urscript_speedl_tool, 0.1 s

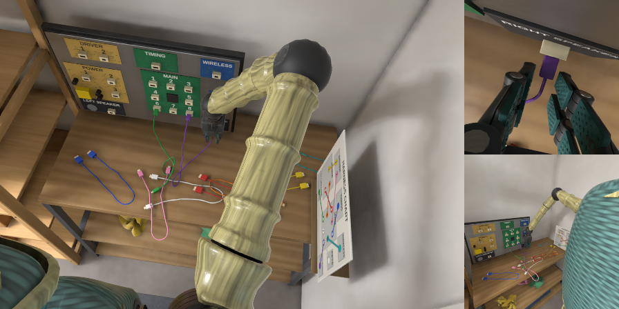R 14 1114 758, 2 99 16, 99 0 -13, 27. Camera 1954, 7 85 52, 100 -8 0

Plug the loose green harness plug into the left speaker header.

speedl(in_tool([0.000, 0.004, -0.003, 0.00, 0.00, 0.00]), a=5)
rq_move(194)
